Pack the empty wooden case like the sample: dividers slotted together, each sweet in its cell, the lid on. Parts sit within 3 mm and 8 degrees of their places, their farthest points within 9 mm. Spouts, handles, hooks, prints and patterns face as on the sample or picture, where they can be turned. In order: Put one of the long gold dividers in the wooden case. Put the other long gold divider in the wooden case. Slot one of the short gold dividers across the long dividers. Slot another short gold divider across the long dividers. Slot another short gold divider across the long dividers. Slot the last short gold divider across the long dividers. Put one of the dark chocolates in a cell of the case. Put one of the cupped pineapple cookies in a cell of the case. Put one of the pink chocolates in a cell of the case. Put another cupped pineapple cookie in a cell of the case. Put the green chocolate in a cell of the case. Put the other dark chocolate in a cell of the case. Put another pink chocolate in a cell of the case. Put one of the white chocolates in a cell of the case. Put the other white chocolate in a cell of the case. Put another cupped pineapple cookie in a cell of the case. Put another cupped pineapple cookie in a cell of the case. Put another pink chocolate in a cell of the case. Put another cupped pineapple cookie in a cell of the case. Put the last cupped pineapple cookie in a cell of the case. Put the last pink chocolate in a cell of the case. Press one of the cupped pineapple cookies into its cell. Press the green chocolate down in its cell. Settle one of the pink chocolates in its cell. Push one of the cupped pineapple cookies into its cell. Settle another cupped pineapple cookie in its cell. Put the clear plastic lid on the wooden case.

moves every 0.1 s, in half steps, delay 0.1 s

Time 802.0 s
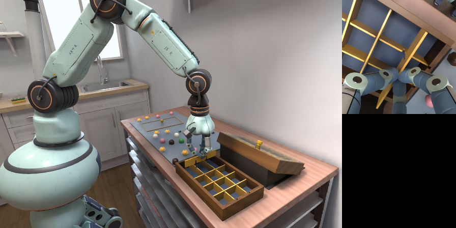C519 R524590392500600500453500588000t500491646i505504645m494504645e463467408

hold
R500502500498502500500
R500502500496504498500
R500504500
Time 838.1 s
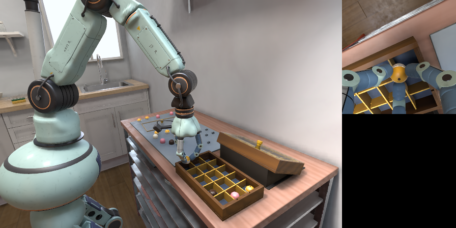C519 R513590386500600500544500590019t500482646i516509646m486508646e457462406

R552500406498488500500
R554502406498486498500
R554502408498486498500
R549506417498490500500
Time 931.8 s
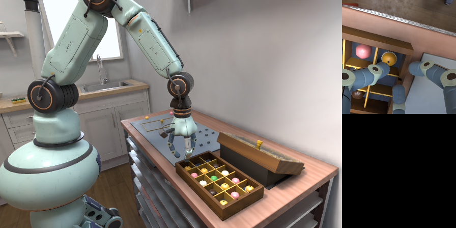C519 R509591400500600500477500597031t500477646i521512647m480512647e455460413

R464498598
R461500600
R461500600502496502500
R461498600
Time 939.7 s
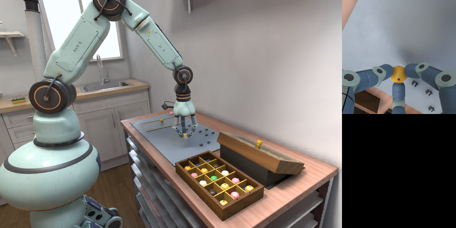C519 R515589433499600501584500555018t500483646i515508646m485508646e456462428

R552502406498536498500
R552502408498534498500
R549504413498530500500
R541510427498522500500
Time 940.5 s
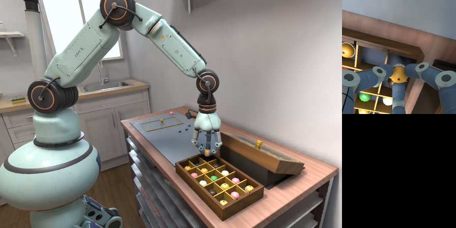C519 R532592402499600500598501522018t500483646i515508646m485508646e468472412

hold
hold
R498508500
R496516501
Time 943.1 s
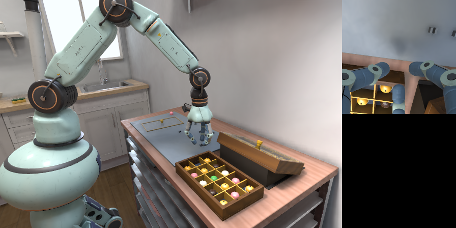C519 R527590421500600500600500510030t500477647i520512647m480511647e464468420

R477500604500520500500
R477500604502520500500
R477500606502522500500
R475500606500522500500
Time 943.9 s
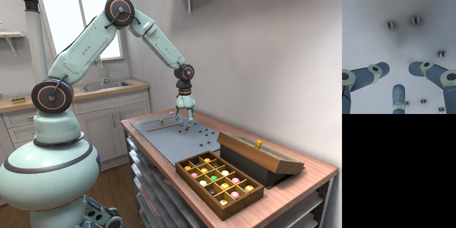C519 R516590468500600500598500478030t500477647i520512647m480511647e459468441

R477502604500520500500
R477502604502520500500
R477500604502520500500
R477500604500520500500
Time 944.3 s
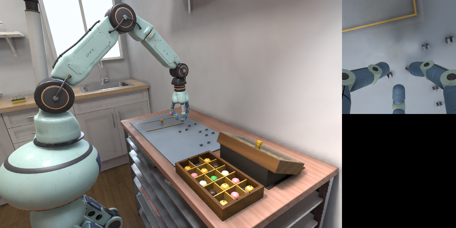C519 R511591491500600500593500464030t500477647i520512647m480511647e456472452

R477500606500520500500
R477500606502520498500
R477500604502520498500
R475500604500520500500
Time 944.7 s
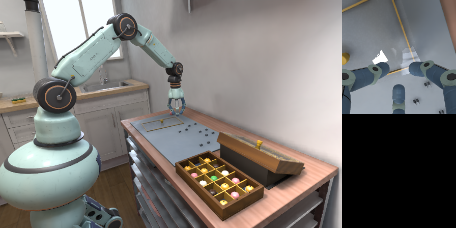C519 R506590514500600500586500450030t500477647i520512647m480511647e454478463

R475502606500520500500
R477502604502520500500
R477504604502520500500
R480508594500518498500
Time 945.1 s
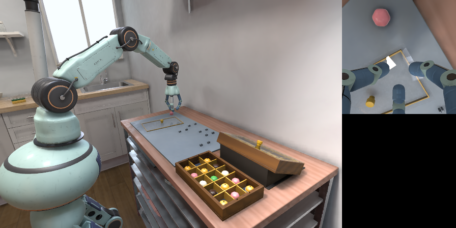C519 R500591537500600500578500437030t500477647i520512647m480511647e452488475

R482516578500512498500
R487520553502506500500
R494522530
R499516510
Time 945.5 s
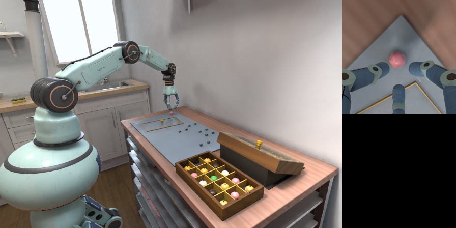C519 R496594552500600499572500431030t500477647i520512647m480511647e450502484

R500508502
hold
hold
R500506500500498500500
R498514500500496500500
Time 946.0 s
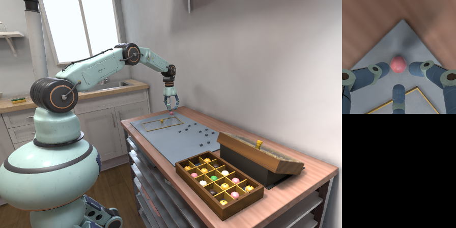C519 R496596553500600500572500431030t500477647i520512647m480511647e450504485

R498522500
R498524500
R500520500
R500512500
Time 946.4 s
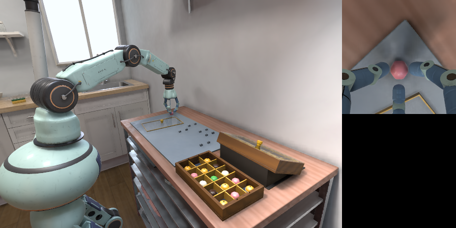C519 R496601553500600500573500432030t500477647i520512647m480511647e451507486

R500506500
hold
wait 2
Rt500505500i495497500m504498500
hold
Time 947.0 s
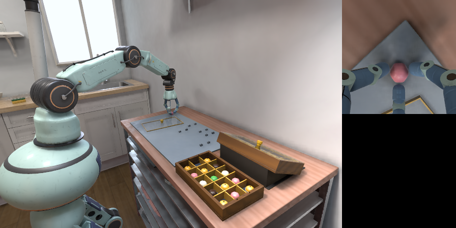C519 R496601553500600500573500432030t500477647i520512647m480511647e451507486

Rt500505500i495497500m504498500
Rt500505500i495497500m505497500
Rt500505500i495497500
Rt500500499i499499499m502499500
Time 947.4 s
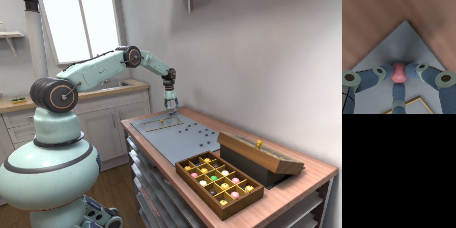C519 R496601553500600500573500432019t500483647i515509647m485509647e451507486

Rt500503498i495497497m504498497
Rt500506497i491495495m508495495
hold
hold
Rm507496497
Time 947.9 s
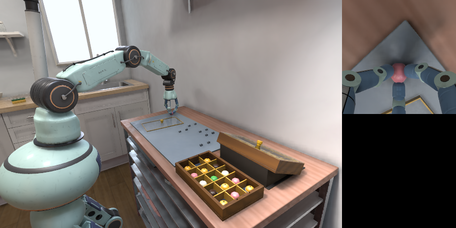C519 R496601553500600500573500432017t500484646i514508647m486508646e451507486

hold
hold
hold
R500496500
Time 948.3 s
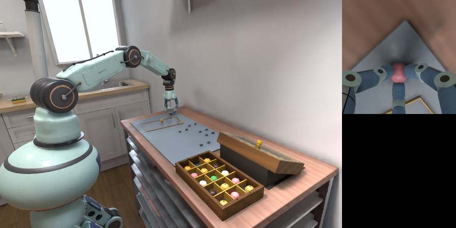C519 R496601553500600500573500432017t500484646i514508647m485508646e451507486

R500486500
R500472496
R501458490500498500500
R506456470500496500500
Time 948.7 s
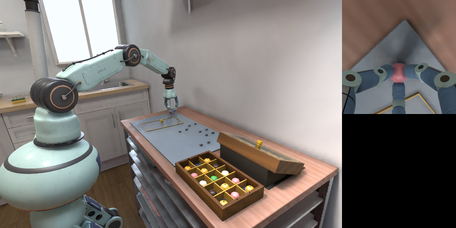C519 R496598553500600500573500432017t500484646i514508647m485508646e450505485

R509460445500492500500
R512474421500490502500
R516486405500488502500
R516494399498486500500
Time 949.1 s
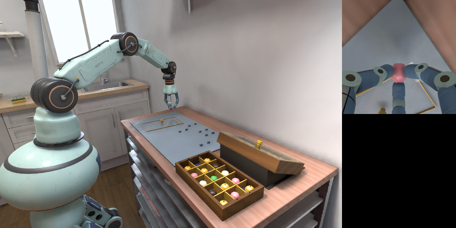C519 R498590542500600500577500436017t500484646i514508647m485508646e451491478

R517498395498486500500
R517500395500486500500
R517500397500486500500
R515498397498486502500
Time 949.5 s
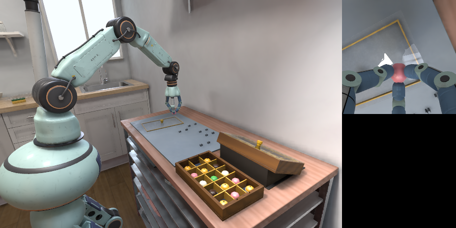C519 R502590519500600501583500445017t500484646i514508647m485508646e452478466

R515498395498486502500
R517500395500486500500
R517500397500486500500
R517500397498486500500i493495496
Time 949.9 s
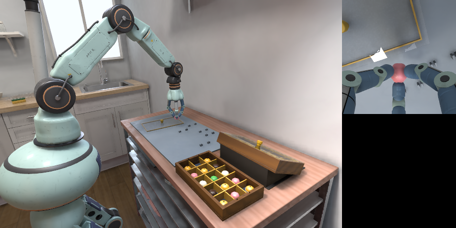C519 R506589496500600501589500454017t500484646i514508647m485508646e453471455

R517500397498486500500
R517500397498486502500
R517500397500486502500
R517500397500486500500
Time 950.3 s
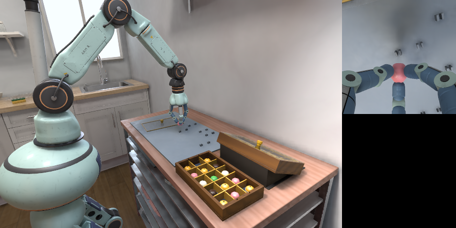C519 R509590473500600500593500464017t500484646i514508647m485508646e455466444

R517498397498486500500
R515500397498488500500
R515500397500486500500
R516500399500486500500
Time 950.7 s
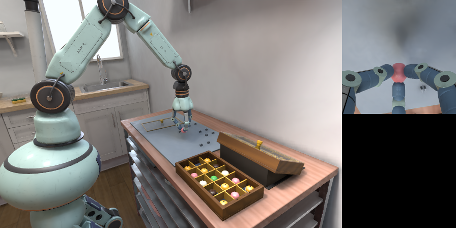C519 R513590447500600500597500475017t500484646i514508647m485508646e457463431

R517500397498486500500
R517500397498486500500
R517500397500486500500
R517500397500486500500
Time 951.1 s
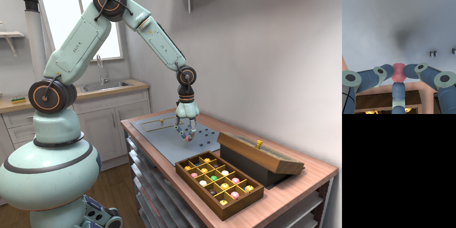C519 R517590427500600500599500485017t500484646i514508647m485508646e458463424

R516502399498486500500
R515506409498490500500
R514510423500492500500
R511512447
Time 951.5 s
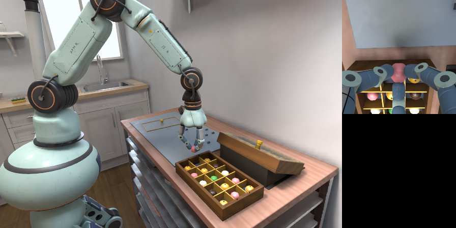C519 R520590405500600500600500494017t500484646i514508647m485508646e461465414

R504514470
R502512486498500500500
hold
hold
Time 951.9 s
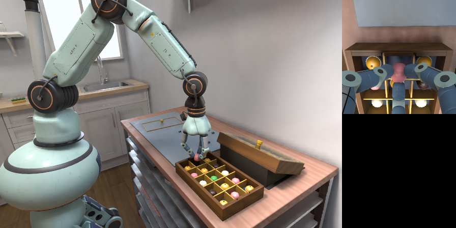C519 R522593397500600500600500496017t500484646i514508647m485508646e464467410

R500500500
hold
R500506500
R500516500
R500520500
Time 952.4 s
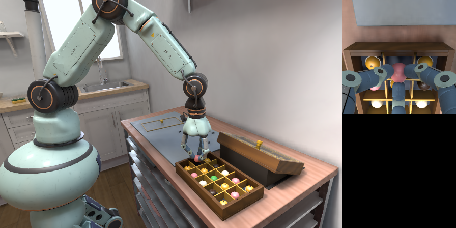C519 R522594397500600500600500496017t500484646i514508647m485508646e464468410

R502518500
R500512500
R500506500
R500502500
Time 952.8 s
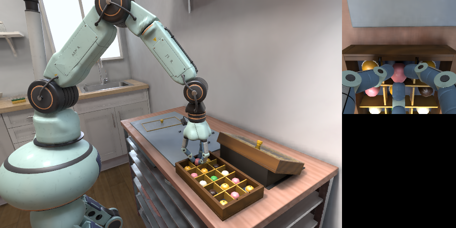C519 R522597397500600500600500496017t500484646i514508647m485508646e466470409

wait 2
Rt500503498i497498498m504498498
Rt500501500i499500500m501500500
Rt500498500i502501500m498501500
Rt500496500i503502500m496502500
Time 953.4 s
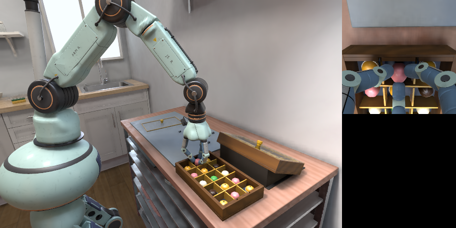C519 R522598397500600500600500496018t500483646i515508647m485508647e466470409

Rt500493500i506503500m494503500
Rt500495500i505503500m495503500
hold
hold
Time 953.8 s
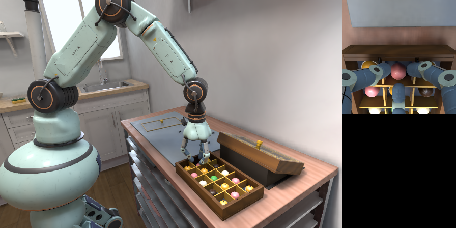C519 R522597397500600500600500496027t500478646i518510647m481510646e466470409

R500498500t500497501m497502501
R500492500i502502500
R500484500t500499500i501501500
R500476500m501500500
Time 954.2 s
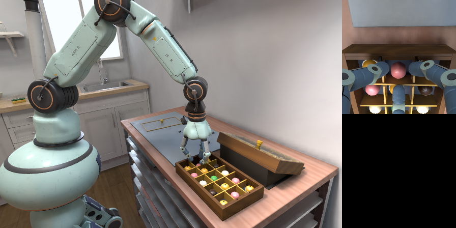C519 R522596397500600500600500496032t500476647i520512647m479512647e465469409

R500474500
R500480500
R500488500
hold
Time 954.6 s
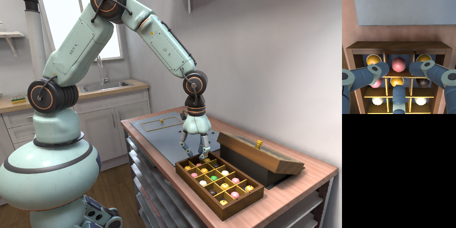C519 R522591397500600500600500496032t500476646i521512646m480512647e463466410

hold
hold
R500500498500504500500t500505500i496497500m504497500
R503502494500508500500
R505506491500512500500m504497500
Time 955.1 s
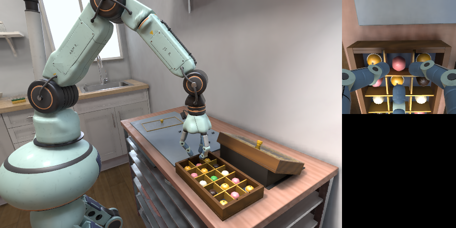C519 R522591396500600500600500494028t500478646i519511647m481511647e463466410

R505510489500516500500t500505500i496498500m505497500
R503512492500514500500t500505500i496498500m505498500
R500510498500508500500i496498500m505498500
R500504500500504500500t500505500i496498500m505497500
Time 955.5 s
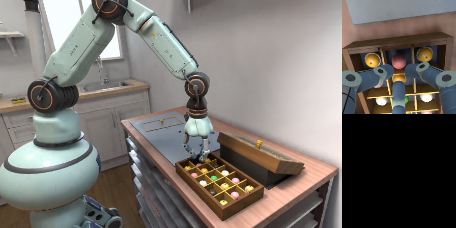C519 R523593395500600500599500485016t500484646i515509647m486508647e464468409

Rt500505500i496498500m505497500
R500500500t500505500i496497500m505497500
Rt500505500i496497500m505497500
Rt500505500i495497500m505497500
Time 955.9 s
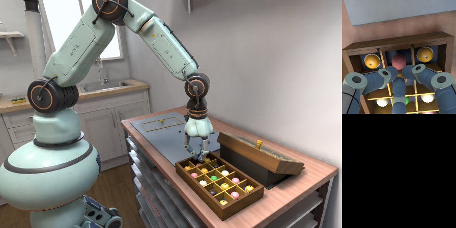C519 R523593395500600500599500483004t500491647i510506647m492504647e464468408

R500504500t500505500i495498500
R500512502i495497500m503498499
R500520502t500504498i496498498m506496497
R498524500t500505497i494496496m508495495
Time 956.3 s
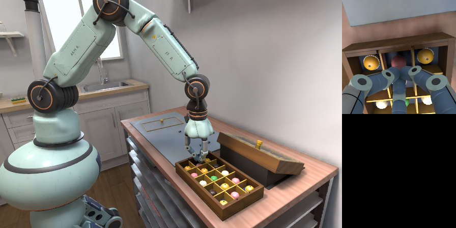C519 R523595395500600500599500483000t500493648i507504648m493504648e465469408

R500522500t500506497m508495496
R500512500
R500508502i494497497
R500506504t500505497m506497496
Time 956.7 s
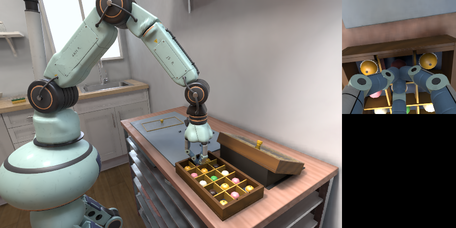C519 R523598395500600500599500483000t500493647i508504647m495503648e467471408

R498504504
R497506506
R497504508m506497497
R495502507t500504498
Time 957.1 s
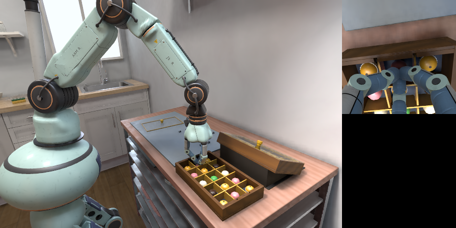C519 R523599396500600500599500483000t500493647i507504647m494504647e467471409

R495504507
R497502508
R497504508
hold
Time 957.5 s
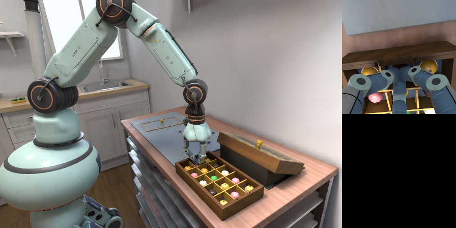C519 R522599397500600500599500483000t500493647i507504647m494504647e466470409

R500500502m506497497
R500494500i495497497
R500488500
R500478500
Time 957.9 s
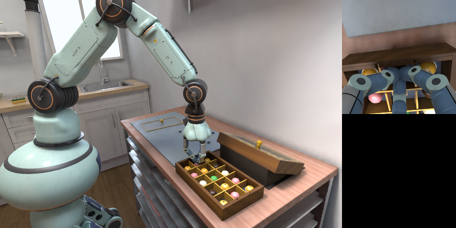C519 R522598398500600500599500483000t500493647i507504647m494504648e466470410

R500476498
R500482498
R500488500
hold
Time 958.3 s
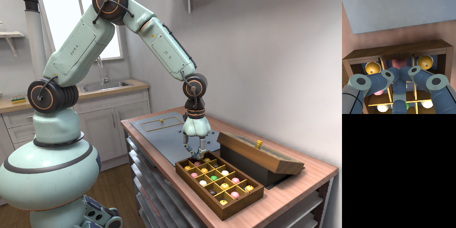C519 R522594398500600500599500483000t500493647i507504647m494504648e464468410

hold
Rt500503498
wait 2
R500500500500496500500
R500500500500490500500
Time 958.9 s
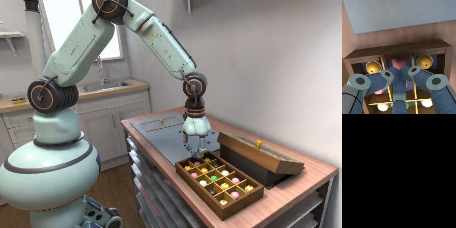C519 R522593398500600500599500483000t500493647i507504647m494504648e464467410

R500500500500486500500
R502500500500486500500
R502500500500488500500
R500500502500492500500
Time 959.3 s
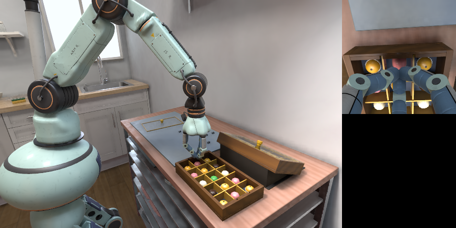C519 R522593398500600500600500494000t500492647i507504647m494504648e464468410

Rm505498497
R500500500
hold
hold
R500510500
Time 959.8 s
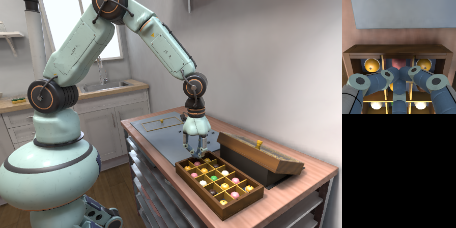C519 R522593398500600500600500496000t500493647i507504647m494504647e464468410

R500518500
R500522500
R500522500
R500518500
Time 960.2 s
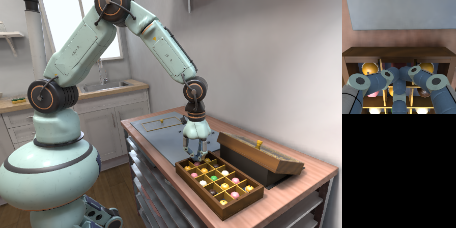C519 R522597398500600500600500496000t500493647i507504647m494504647e465469410

R500510500
R500502498
R500502496
R501502494
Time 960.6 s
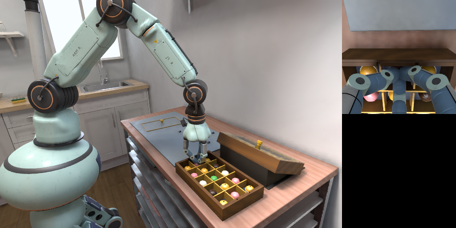C519 R522599398500600500600500496000t500493647i507504647m494504647e467471410

R501502492
hold
hold
R500496498
